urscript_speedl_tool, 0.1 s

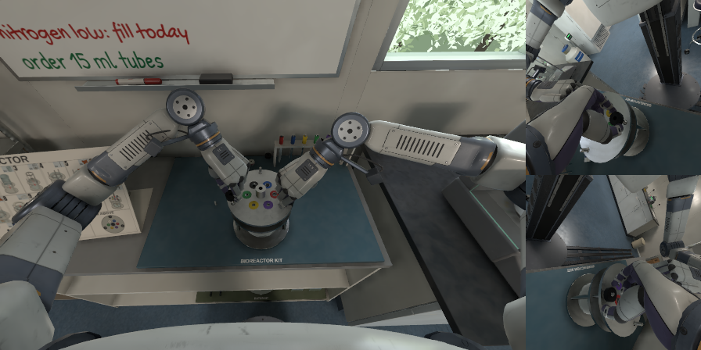R 71 445 292, -18 96 20, -76 -1 -65, 26, tips 15 18 124, 15 75 126, 6 43 74, -10 41 66, -21 39 60. L -82 419 290, 0 100 1, -77 -1 63, 12, tips 16 -30 124, 16 -68 126, 6 -45 63, -10 -42 56, -22 -41 51. Base. Head 0 50. Camera 1435, 0 77 64, 100 0 0

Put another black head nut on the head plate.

speedl(in_tool([0.000, 0.000, 0.000, 0.00, 0.00, 0.00]), a=5) # right
rq_move(187) # right
set_thumb([0.000, 0.000, 0.000]) # right
set_index([0.000, 0.000, 0.000]) # right
set_middle([0.000, 0.000, 0.000]) # right
set_ring([0.000, 0.000, 0.000]) # right
set_little([0.000, 0.000, 0.000]) # right
speedl(in_tool([-0.003, 0.001, 0.015, 0.09, -0.02, 0.00]), a=5) # left
rq_move(255) # left
set_thumb([0.000, 0.000, 0.000]) # left
set_index([0.000, 0.000, 0.000]) # left
set_middle([0.000, 0.000, 0.000]) # left
set_ring([0.000, 0.000, 0.000]) # left
set_little([0.000, 0.000, 0.000]) # left
set_base([0.000, 0.000, 0.00])
set_head([0.00, 0.00])
